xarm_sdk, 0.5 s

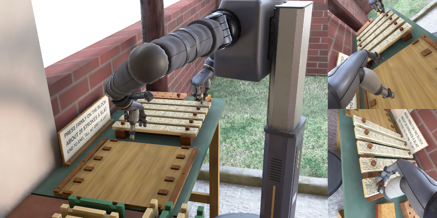R 320 -176 64, 0 0 -100, 38 93 0, 7, tips 15 34 124, 24 54 124, 6 60 125, -10 43 56, -22 42 51. L 320 312 120, 0 0 -100, -28 96 -1, 90, tips 15 6 124, 24 -99 126, 7 -99 125, -10 -40 66, -21 -39 60. Base. Camera -424 1211 691, 52 -76 -39, -83 -55 -5
right.set_servo_cartesian([319.8, -175.9, 64.0, 179.7, -0.1, 157.9])
right.set_gripper_position(66)
right.move_thumb(15.4, 34.5, 123.7)
right.move_index(23.8, 54.2, 124.5)
right.move_middle(6.5, 59.8, 124.9)
right.move_ring(-10.1, 42.6, 56.0)
right.move_little(-22.0, 42.2, 50.6)
left.set_servo_cartesian([319.7, 312.3, 119.6, -179.7, 0.2, -163.7])
left.set_gripper_position(796)
left.move_thumb(14.8, 5.7, 124.4)
left.move_index(24.1, -99.2, 125.8)
left.move_middle(6.6, -99.3, 125.1)
left.move_ring(-9.7, -40.2, 66.0)
left.move_little(-21.4, -39.2, 59.7)
base.move(0.0, 0.0, 0.0)

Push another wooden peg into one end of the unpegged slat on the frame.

right.set_servo_cartesian([319.3, -175.2, 70.9, 179.9, -0.2, 157.8])
right.set_gripper_position(162)
right.move_thumb(15.2, 28.5, 124.0)
right.move_index(23.9, 62.3, 124.6)
right.move_middle(6.3, 65.7, 125.2)
right.move_ring(-10.1, 42.2, 57.0)
right.move_little(-21.6, 42.2, 50.5)
left.set_servo_cartesian([320.1, 312.0, 119.7, -179.7, 0.1, -163.7])
left.move_thumb(14.8, 5.7, 124.5)
left.move_index(24.0, -99.1, 125.8)
left.move_middle(6.5, -99.3, 125.0)
left.move_ring(-9.8, -40.3, 65.9)
left.move_little(-21.2, -39.7, 59.0)
